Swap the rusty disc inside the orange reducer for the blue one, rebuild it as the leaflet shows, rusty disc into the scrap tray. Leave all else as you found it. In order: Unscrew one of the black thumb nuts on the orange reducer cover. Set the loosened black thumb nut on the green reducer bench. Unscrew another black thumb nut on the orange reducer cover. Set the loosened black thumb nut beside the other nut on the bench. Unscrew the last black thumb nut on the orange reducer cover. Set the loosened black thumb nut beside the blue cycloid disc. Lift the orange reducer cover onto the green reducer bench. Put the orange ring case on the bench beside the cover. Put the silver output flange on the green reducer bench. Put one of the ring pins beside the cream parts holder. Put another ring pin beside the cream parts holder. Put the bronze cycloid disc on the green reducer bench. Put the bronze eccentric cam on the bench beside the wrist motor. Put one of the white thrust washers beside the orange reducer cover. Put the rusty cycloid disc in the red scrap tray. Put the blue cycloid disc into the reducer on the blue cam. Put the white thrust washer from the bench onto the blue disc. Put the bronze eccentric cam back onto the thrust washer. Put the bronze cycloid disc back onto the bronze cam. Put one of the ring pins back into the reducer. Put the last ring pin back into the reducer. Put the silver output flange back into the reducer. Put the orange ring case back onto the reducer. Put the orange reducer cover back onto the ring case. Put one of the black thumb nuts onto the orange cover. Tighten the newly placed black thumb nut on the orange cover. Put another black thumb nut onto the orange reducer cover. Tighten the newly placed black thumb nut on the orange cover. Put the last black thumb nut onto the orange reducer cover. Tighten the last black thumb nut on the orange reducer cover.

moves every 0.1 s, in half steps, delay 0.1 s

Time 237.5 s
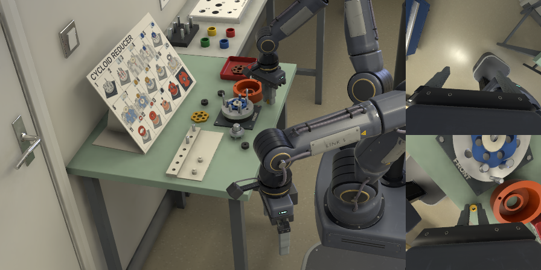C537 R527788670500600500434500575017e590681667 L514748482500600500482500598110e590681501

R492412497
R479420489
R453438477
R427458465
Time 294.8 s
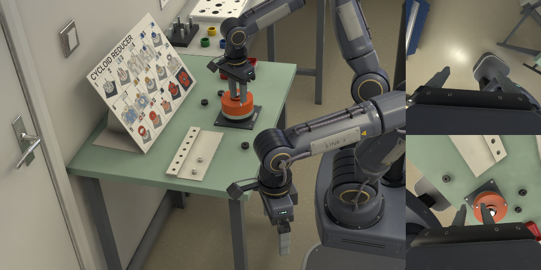C537 R502767633500600500434500575033e571683662 L514748482500600500482500598110e590681501

R509510400
R510532413
R508554435
R505570462
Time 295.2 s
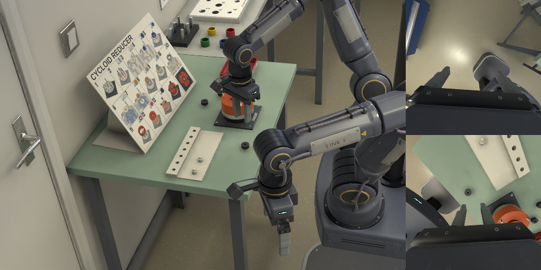C537 R503774618500600501434500575033e564684656 L514748482500600500482500598110e590681501

R504570482
R502550495
R502528499
hold
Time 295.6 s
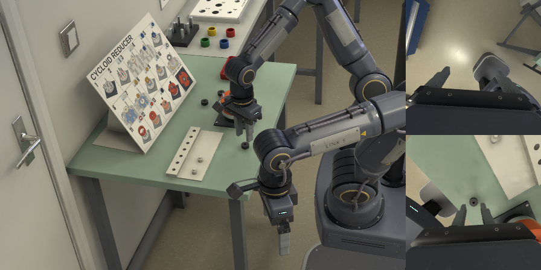C537 R503785615500600500434500575033e558687655 L514748482500600500482500598110e590681501

hold
hold
hold
R501514504
R501528504
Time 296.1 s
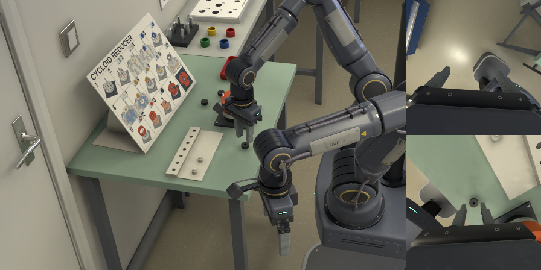C537 R503786615500600500434500575033e557687655 L514748482500600500482500598110e590681501

R503532501
R503524501
R503512501
R503504501
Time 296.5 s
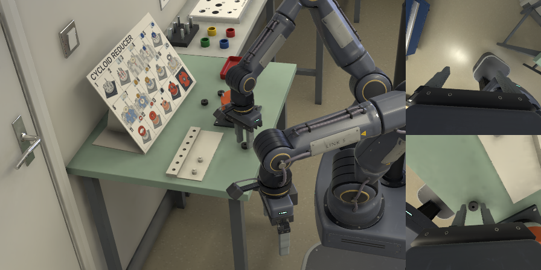C537 R503792616500600500434500575033e555688654 L514748482500600500482500598110e590681501

hold
R502498499501498502467
hold
hold
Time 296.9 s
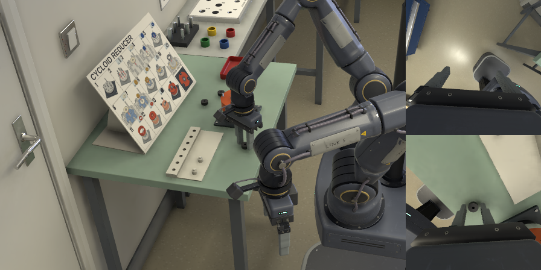C537 R503792615500600501433499574033e555688654 L514748482500600500482500598110e590681501

hold
hold
hold
hold
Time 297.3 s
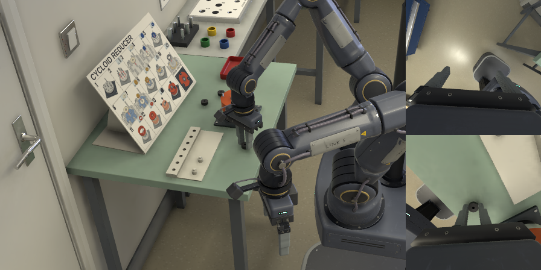C537 R503792615500600500433499574023e555688654 L514748482500600500482500598110e590681501

hold
R501480502
R501458502
R503434501
R503420501
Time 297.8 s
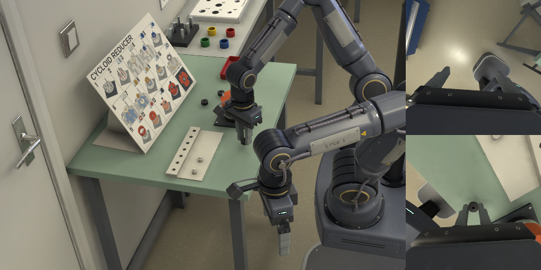C537 R503782616499600500433499574023e559686655 L514748482500600500482500598110e590681501

R502414506499498498500
R501416515499492498500
R501436538500482500500
R501458559500470500500
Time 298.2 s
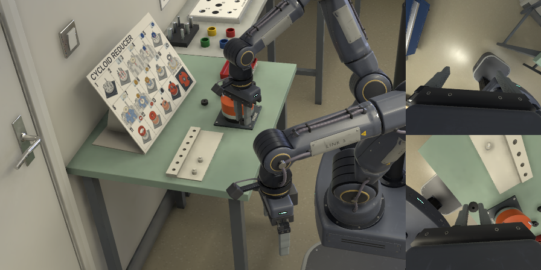C537 R503767619500600500428500570023e567682657 L514748482500600500482500598110e590681501

R499478571500466500500
R498492574500464500500
R500500573500464500500
R498500569501464502500
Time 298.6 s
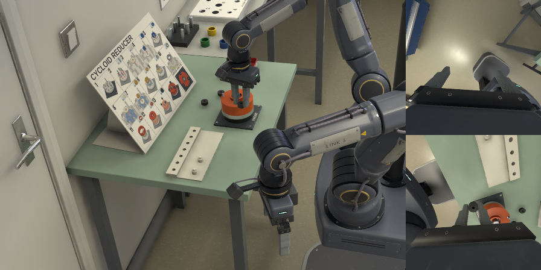C537 R503765635500600499413500549023e573683662 L514748482500600500482500598110e590681501

R499504566503466501500
R500512556502472499500
R501522536500482500500
R501526515500492500500
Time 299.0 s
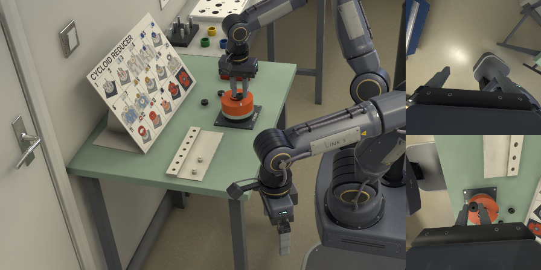C537 R502767646500600500405500530023e574684666 L514748482500600500482500598110e590681501

R503518503
hold
hold
R502498499
hold
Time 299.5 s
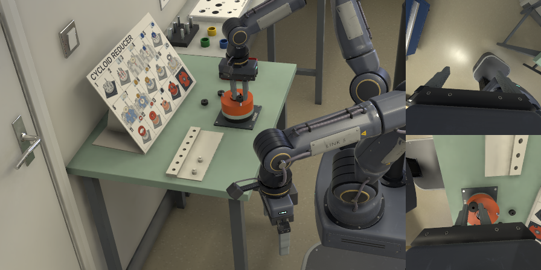C537 R502770647500600500404500529023e573684666 L514748482500600500482500598110e590681501

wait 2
R502500499
R502502499e498504507
R502502499
R503502501
R502502499
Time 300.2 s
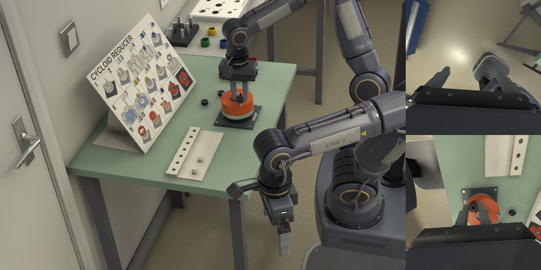C537 R502770647500600500404500529023e573685667 L514748482500600500482500598110e590681501

R502504499
hold
R503502501
R501504502
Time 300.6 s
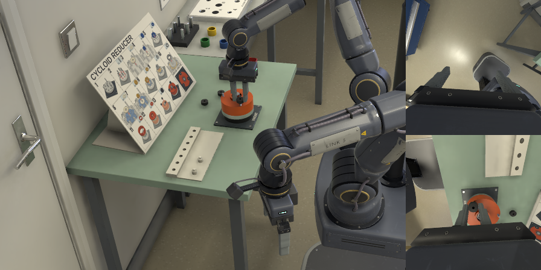C537 R502771646500600500404500529023e573685667 L514748482500600500482500598110e590681501

R500506500
R502504499
R502504499
hold
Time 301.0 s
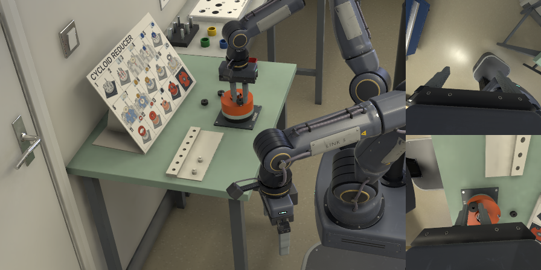C537 R502772647500600500404500529023e572685667 L514748482500600500482500598110e590681501

hold
R502502499500544500500
R502502499500588500500
R502502499500608500500
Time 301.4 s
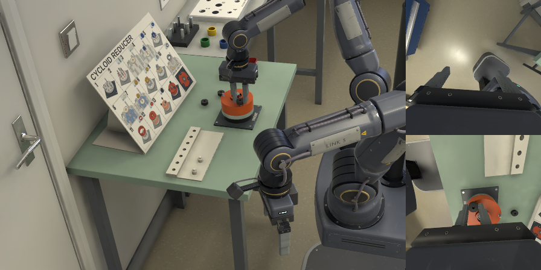C537 R502772647500600500413500549023e572684666 L514748482500600500482500598110e590681501

R500502500500606500500
R500502500500608500500
R500502500500608500500
R500502500500610500500
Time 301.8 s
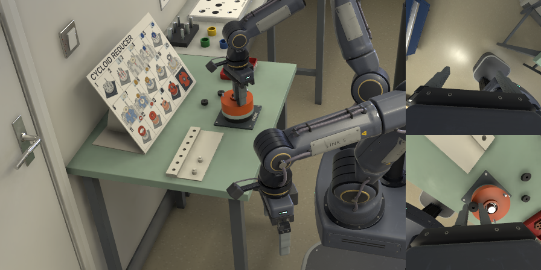C537 R502772646500600500474500596023e572683662 L514748482500600500482500598110e590681501

R500502500500608500500
R500502500501608502500
R501502502501610502500
R501502502500610500500
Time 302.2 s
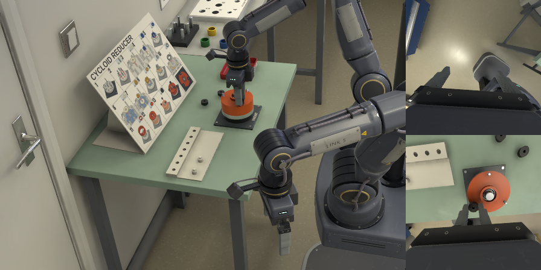C537 R502772646500600500559500581023e573681658 L514748482500600500482500598110e590681501

R501502502498608501500
R501502502500608500500
R501502502500608500500
R501502502500608500500
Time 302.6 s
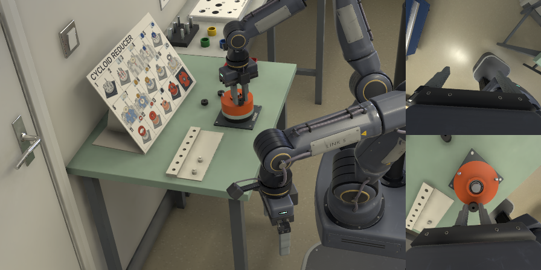C537 R502772646500600500597500524023e572680654 L514748482500600500482500598110e590681501

R501502502500608500500e498496488
R501502502500610500500
R503502501500608500500
R503502501500610500500
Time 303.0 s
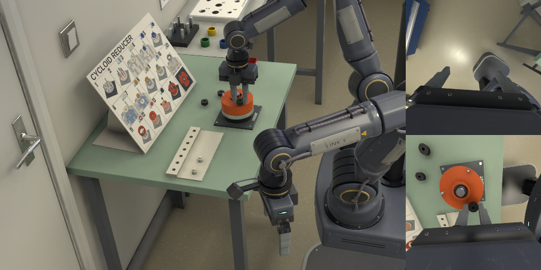C537 R502772646500600500579500439023e572679651 L514748482500600500482500598110e590681501

R503502501500602500500
R503502501500562500500
R503502501500524500500
hold
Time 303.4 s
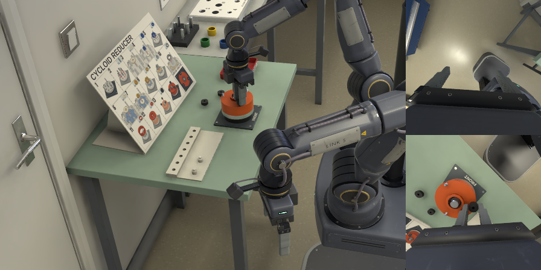C537 R502772646500600500541500409023e572678648 L514748482500600500482500598110e590681501

hold
R503500501
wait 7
R503498501500500500510
R503498501500500500508
hold
hold
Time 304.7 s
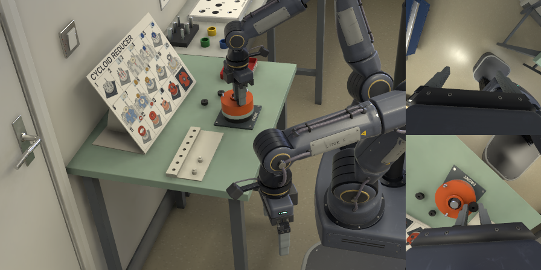C537 R502772646500600500542500409023e572678648 L514748482500600500482500598110e590681501

hold
R502500499500474500500
R502502499500430500500
R503502501500404500500
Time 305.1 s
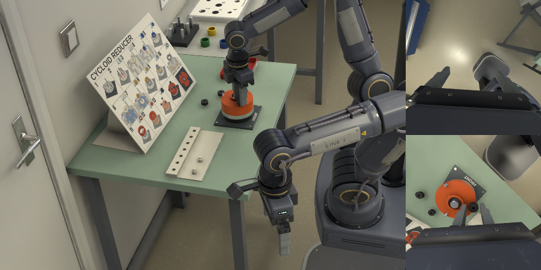C537 R502772646500600500554500416031e572678649 L514748482500600500482500598110e590681501

R501500502500394500500
R501500502500392500500
R502500499500394500500
R502498499500394500500
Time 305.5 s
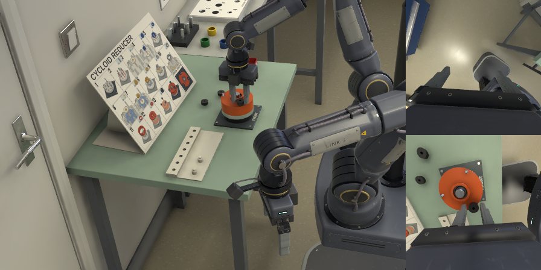C537 R502773647500600500598500479031e572679653 L514748482500600500482500598110e590681501

R503498501500394500500
R503498501500396500500
R502500499500394500500
R502500499500394500500
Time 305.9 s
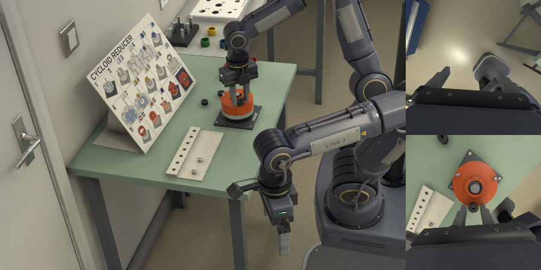C537 R502773646500600500577500563031e572680657 L514748482500600500482500598110e590681501

R503500501500394500500
R503498501500396500500
R502498499500394500500
R500498500500396500500
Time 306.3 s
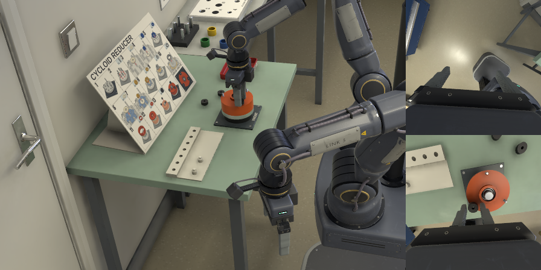C537 R502773646500600500510500600031e572682660 L514748482500600500482500598110e590681501

R500500500500394500500
R503500501500392500500
R503498501500392500500
R503498501500392500500e500512523
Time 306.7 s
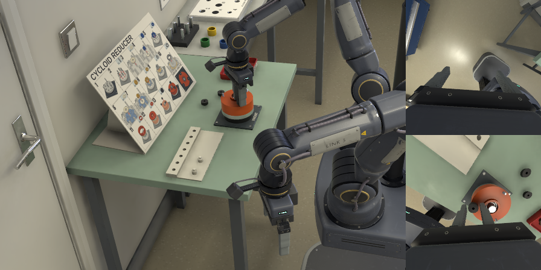C537 R502773646500600500443500582031e572683664 L514748482500600500482500598110e590681501

R502498499500396500500
R503498501501396502500
R502498499501392502500
R502500499500394500500
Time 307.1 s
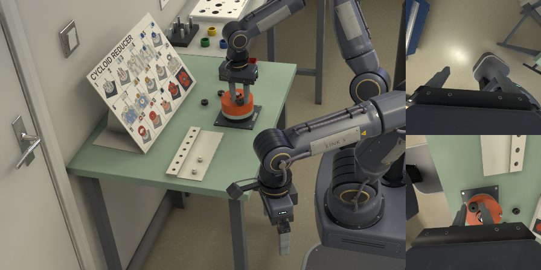C537 R502772647499600500401499517031e573686668 L514748482500600500482500598110e590681501

R500500500500396500500
R501498502500392500500
R503498501500394500500
R503500501500394500500
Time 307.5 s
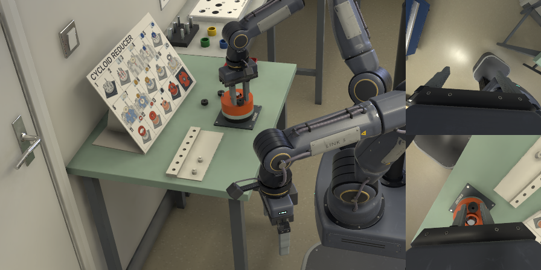C537 R502772647500600500419500442031e572688672 L514748482500600500482500598110e590681501

R502500499500394500500
R502498499500420500500
R502498499500464500500
hold
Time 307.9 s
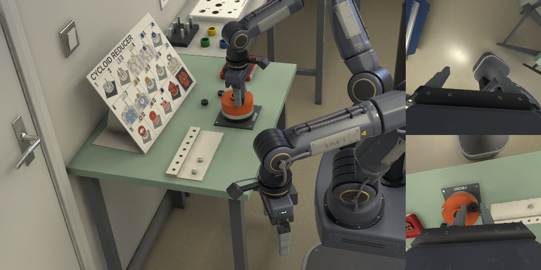C537 R502772646500600500470500405031e571690675 L514748482500600500482500598110e590681501

R502498499501500502481
hold
hold
hold
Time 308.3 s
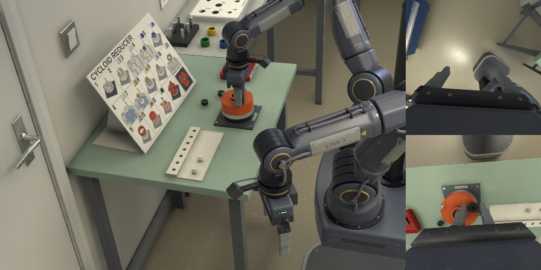C537 R502772646499600500471500404030e572690674 L514748482500600500482500598110e590681501

hold
hold
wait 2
R503500501498544501500
R503500501498590501500
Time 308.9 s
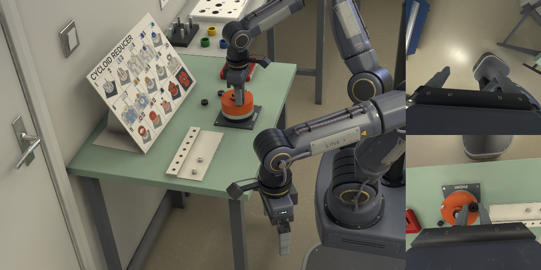C537 R502772646499600500467500406024e572689674 L514748482500600500482500598110e590681501

R502500499499604498500
R502500499499606498500
R502500499498606501500
R503500501500606500500e502492489
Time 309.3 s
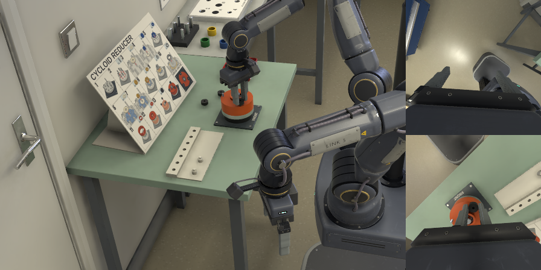C537 R502772646500600500410500456024e572687669 L514748482500600500482500598110e590681501

R503500501500608500500
R503500501500606500500
R503500501500606500500
R503500501500606500500
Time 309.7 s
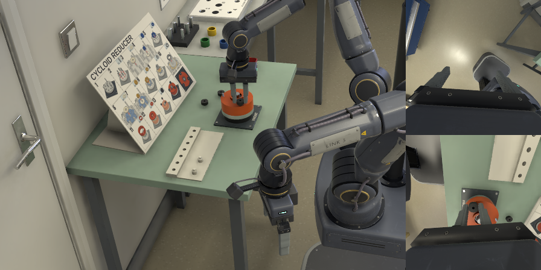C537 R502772646500600500409500542024e572685666 L514748482500600500482500598110e590681501

R503500501500606500500
R503500501500606500500
R503500501500606500500
R503500501500606500500
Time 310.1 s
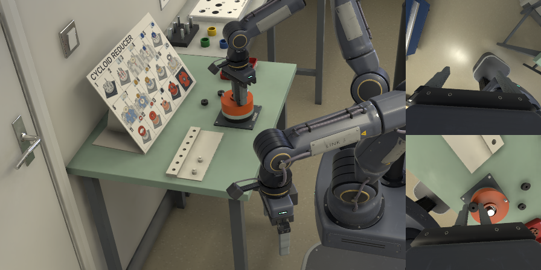C537 R502772646500600500466500594024e573683662 L514748482500600500482500598110e590681501

R503500501500608500500
R503500501500608500500
R503500501500608500500
R503500501500604500500
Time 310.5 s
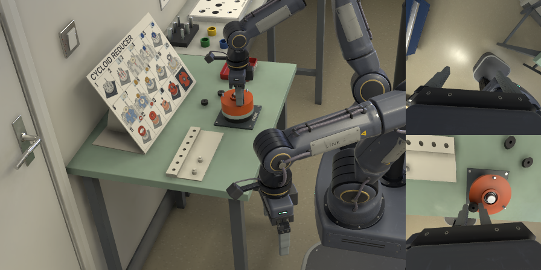C537 R502772646500600500544500590024e573681659 L514748482500600500482500598110e590681501

R503500501500606500500
R503500501500608500500
R503500501498604501500
R503500501500604500500
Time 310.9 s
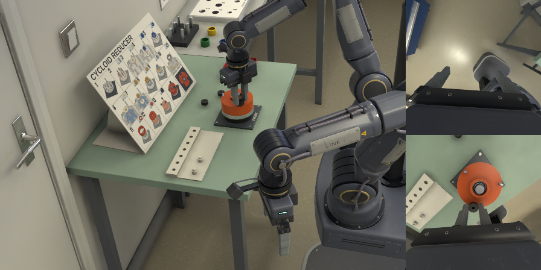C537 R502773646500600500595500532024e572680655 L514748482500600500482500598110e590681501

R503500501500606500500
R503500501500606500500
R503500501500608500500e498496488
R503500501500606500500
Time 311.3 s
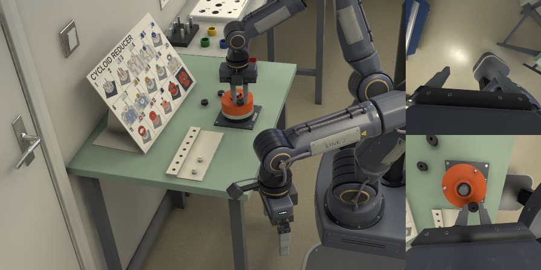C537 R502773646500600500589500455024e572679651 L514748482500600500482500598110e590681501

R503500501500606500500
R503500501500598500500
R503500501500562500500
R503500501500524500500
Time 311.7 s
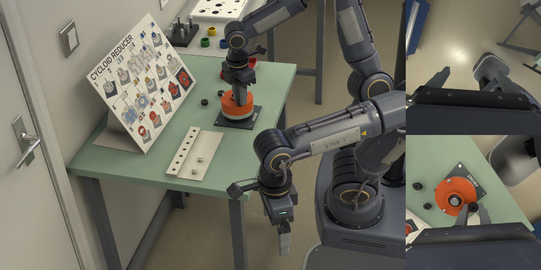C537 R502773646500600500545500411024e572678648 L514748482500600500482500598110e590680501

hold
hold
R503500501500500500510
R503500501500500500507
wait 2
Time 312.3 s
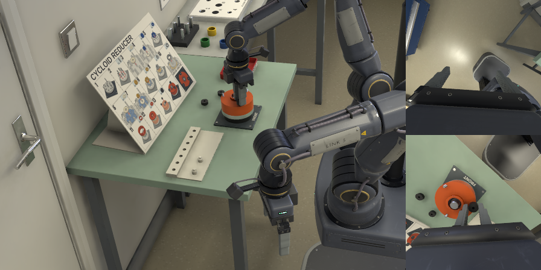C537 R502773646500600500541500409024e572678648 L514748482500600500482500598110e590680501

hold
R500500500
R500500500500492500500
R500498500500456500500
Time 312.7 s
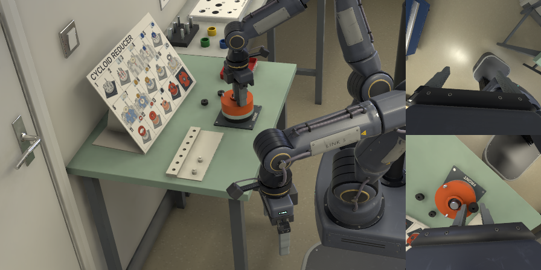C537 R502773646500600500543500410031e572678648 L514748482500600500482500598110e590680501

R502498499500418500500
R503498501500398500500
R503500501500394500500
R502500499498392501500
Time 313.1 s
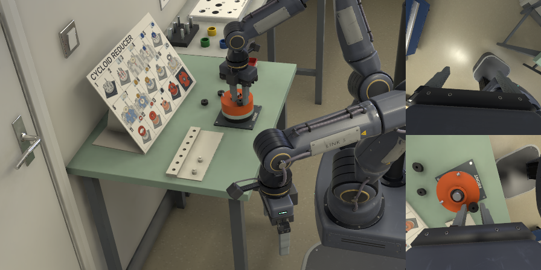C537 R502773646500600500594500467031e572679652 L514748482500600500482500598110e590680501

R502498499500394500500
R503498501501392502500
R503498501500394500500
R502500499500394500500
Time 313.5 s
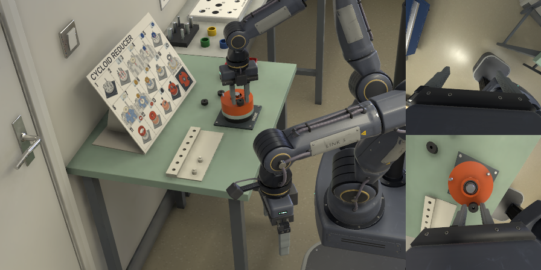C537 R502773646500600500594500535031e572680655 L514748482500600500482500598110e590680501

R500500500500394500500
R502500499500394500500
R503498501500396500500
R503498501500392500500
